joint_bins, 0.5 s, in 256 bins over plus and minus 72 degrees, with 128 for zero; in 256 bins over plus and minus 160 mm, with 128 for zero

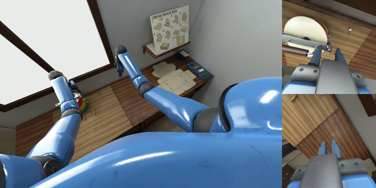R joints -18 47 61 10 -101 -58, 669 15 317, 6 20 -98, 98 -20 1, 20. L joints 20 39 62 0 -101 2, 623 413 236, 1 0 -100, 37 -93 0, 45. Torso joints 825. Base. Camera 94 -17 933, 48 -13 -87, -25 -97 0

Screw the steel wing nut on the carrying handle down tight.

128 128 128 128 128 128 54 128 128 128 127 128 234 123 128 128 128 128
